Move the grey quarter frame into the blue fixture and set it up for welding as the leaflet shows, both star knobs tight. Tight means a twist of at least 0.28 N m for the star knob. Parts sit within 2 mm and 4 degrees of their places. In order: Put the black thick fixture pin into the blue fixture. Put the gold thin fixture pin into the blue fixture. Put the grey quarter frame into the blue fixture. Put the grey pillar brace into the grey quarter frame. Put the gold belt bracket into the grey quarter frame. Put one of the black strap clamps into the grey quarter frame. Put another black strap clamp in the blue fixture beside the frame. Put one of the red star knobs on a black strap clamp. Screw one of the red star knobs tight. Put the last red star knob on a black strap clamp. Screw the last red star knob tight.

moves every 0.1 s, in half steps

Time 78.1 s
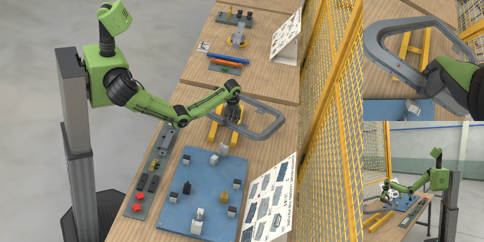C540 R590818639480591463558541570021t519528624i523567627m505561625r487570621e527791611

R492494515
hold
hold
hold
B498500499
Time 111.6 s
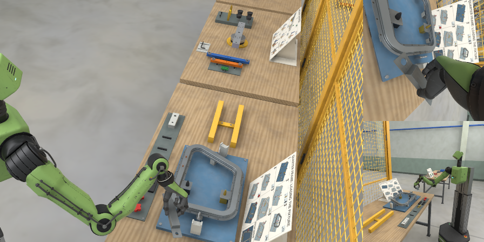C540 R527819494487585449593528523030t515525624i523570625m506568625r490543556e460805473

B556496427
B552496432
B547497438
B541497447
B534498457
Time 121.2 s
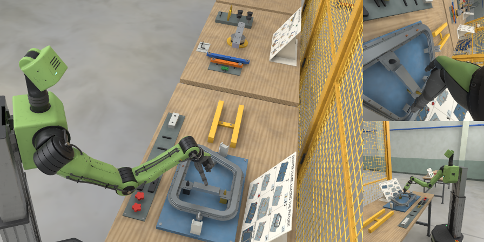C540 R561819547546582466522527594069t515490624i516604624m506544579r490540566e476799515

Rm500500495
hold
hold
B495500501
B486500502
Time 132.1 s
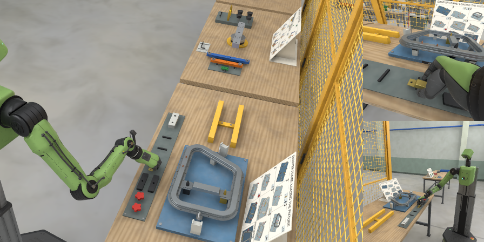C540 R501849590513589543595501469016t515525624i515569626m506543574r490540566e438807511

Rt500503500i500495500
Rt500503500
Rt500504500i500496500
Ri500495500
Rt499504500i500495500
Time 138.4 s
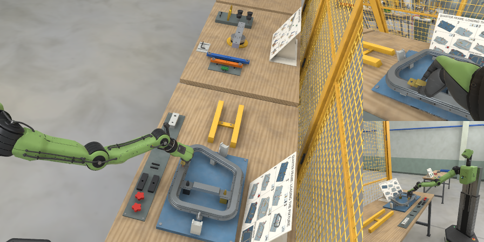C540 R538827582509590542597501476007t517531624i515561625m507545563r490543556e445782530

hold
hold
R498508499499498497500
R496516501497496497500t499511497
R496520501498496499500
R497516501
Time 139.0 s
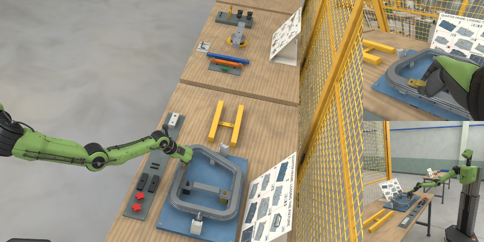C540 R538830582509591541598500478007t516531624i515561625m507545563r490543556e445783530

R499510502
hold
hold
hold
R498506499
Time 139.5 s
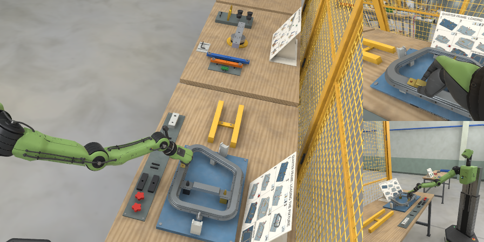C540 R538831582509591541598500478007t516531624i515561625m507545563r490543556e445783531

R498512499
R498510499
R498506499500500500500
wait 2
Rt500509498i502490497
Rt500503499i501497499
Rt500499500i500501500
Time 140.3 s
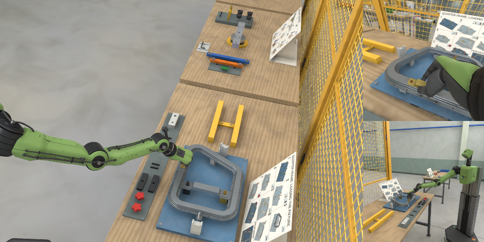C540 R538833582509590542598500478007t516531624i516562626m507545563r490543556e445783531

Rt500498500i499502500
R500504500t499497500i499503500
Rt500496500i500503500
Rt499491500i500510500m500498503r500498504
Rt499493500i500508500m500497505r500499505
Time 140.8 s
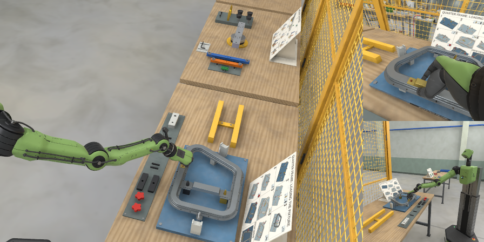C540 R538833582509591541598500478016t516525624i515568626m507544564r490543557e445783531

Rm500499509r500499505
Rm500500506r500499505
Rm500501505r500499505
Rm500501503r500499504
R500496500
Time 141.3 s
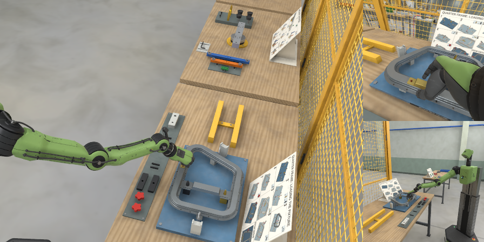C540 R538833582509591541598500478023t515520624i515573626m507543573r490541565e445782531

R500482500
R499464497498502499500
R498448489497502501500
R494442473493504502500
R486464436486508504500
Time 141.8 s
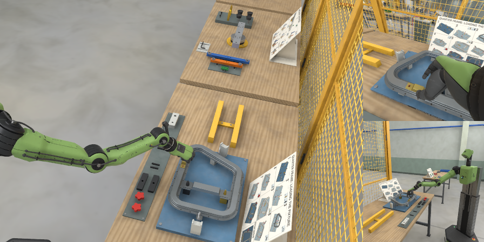C540 R537823580509592539597500477023t515520624i515573626m507544574r490540566e445784528

R476494401479510506500
R467508385475510506500
R461506385475510506500
R455504388473510506500
R451502389471508505500
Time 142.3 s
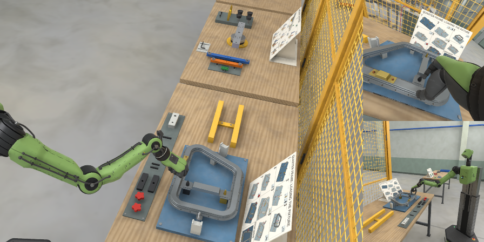C540 R528823551508598518595498468023t515520624i515573626m507544574r490540566e441795508

R451502389472508503500
R452500387470508502500
R452500387469508504500
R449498388467508504500
R446500391465506503500
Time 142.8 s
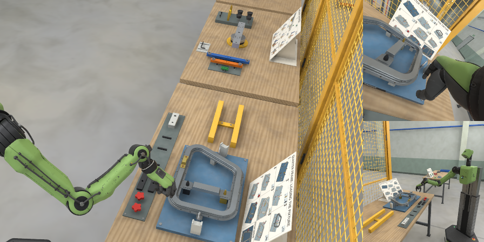C540 R515823520507599490592490463023t515520624i515573626m507544574r490540566e437797485

R446502391465506505500
R444502390462508506500
R446500391462508506500
R447498395461506508500
R452494406461506508500
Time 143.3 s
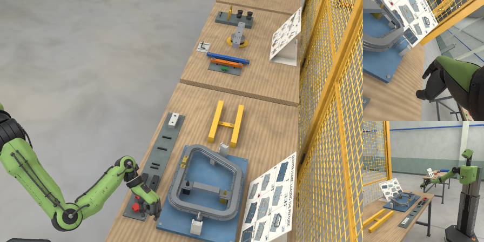C540 R501823491501591458591481462023t515520624i515573626m507544574r490540566e431791462

R461492428470504507500
R474492451480502504500
R486494474489502502500
hold
hold
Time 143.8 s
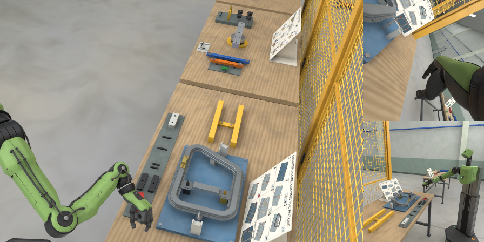C540 R494821479498583444591478464023t515520624i515573626m507544574r490540566e430785454

R500500500
hold
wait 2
B499500505
B496500518
B491500536
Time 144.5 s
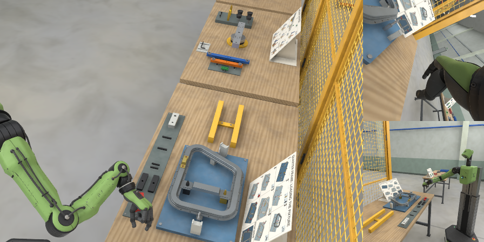C540 R495821482499583444591478466023t515520624i515573626m507544574r490540566e431785456

R499498502 B488499552
B486499560
B486499561
B487499554
B490500541
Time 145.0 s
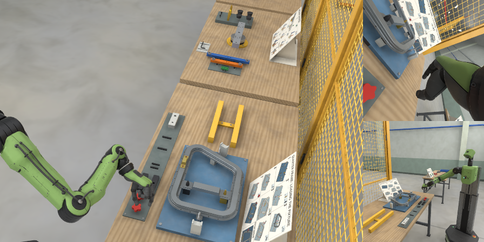C540 R495821510510583444596478485023t515520624i515573626m507544574r490540566e438785472

B494500523
B499500512
B504500519
B509500536
B513501553
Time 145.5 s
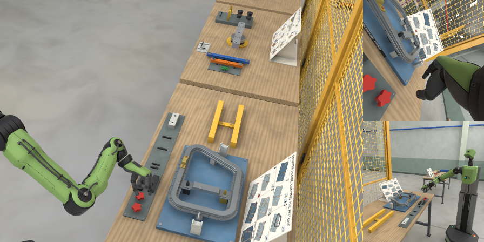C540 R494821524515583446597478494023t515520624i515573626m507544574r490540566e441785481

B514501562
B514501563
B513501556
B510500543
B505500524
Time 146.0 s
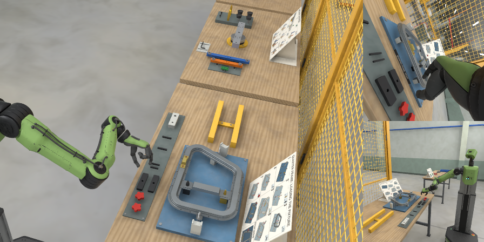C540 R491821565526582450597478514023t515520624i515573626m507544574r490540566e448785511

hold
R500500494
R499500496
hold
hold
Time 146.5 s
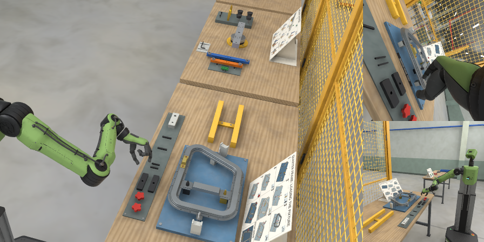C540 R491821567527583450596478515023t515520624i515573626m507544574r490540566e448785513

hold
R499498498500500500500
hold
R500500500
hold
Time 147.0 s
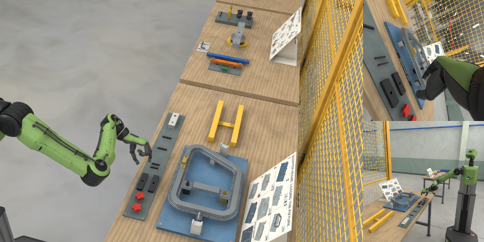C540 R491821567527582450596478515023t515520624i515573626m507544574r490540566e448785513

hold
R501506492498508501500
R505516485497516505500
R512540487501526510500
R516562491505534515500
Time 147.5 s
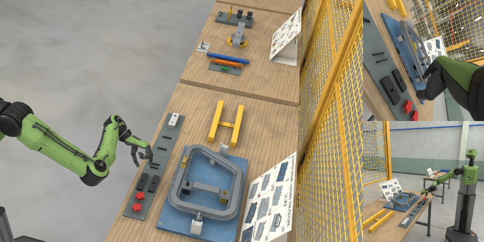C540 R492825564518583447598482504023t515520624i515573626m507544574r490540566e446788515

R509574498504536517500
R501572502503534519500
R493556504503526516500
R491538505502516509500
R494520502501508504500
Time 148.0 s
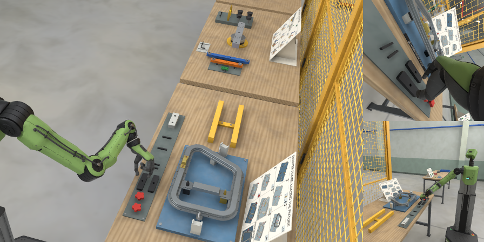C540 R491841565491585448597496478023t515520624i515573626m507544574r490540566e441796527

R497508500
hold
R500500500
hold
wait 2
R500518503503500500500
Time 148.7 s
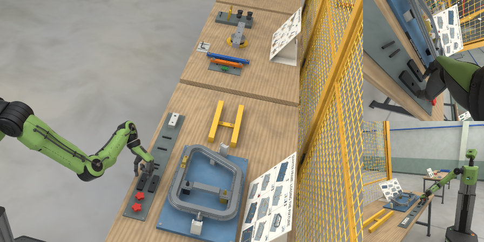C540 R490842565490585449597497476023t515520624i515573626m507544574r490540566e440797528

R498534504504500502500
R497542503505500503500
R498538501
R500524500
hold
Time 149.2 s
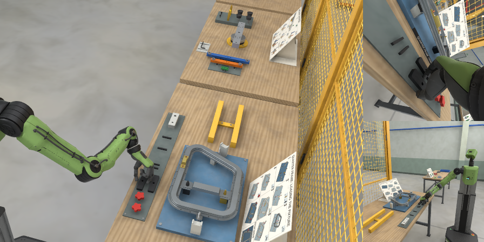C540 R490851565488587452597500476023t515520624i515573626m507544574r490540566e438799528

R498502501500500500500
hold
Ri500499500
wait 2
Rt500505500i500494500
hold
Ri501493500
Rt500504500i501493500
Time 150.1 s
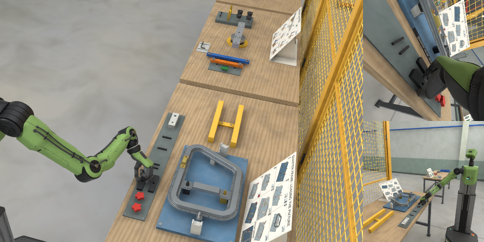C540 R490851565488587452597500476017t515525624i515570626m507544574r490540566e438799528

Ri501493499
Rt499504500i500497499
Rt499500500i500496499
Rt500504499i501492499m500500499r500500499
Rt501508498i502487497m500500497r500500497
Rt501511497i502485496
R500490500m500500497r500500497
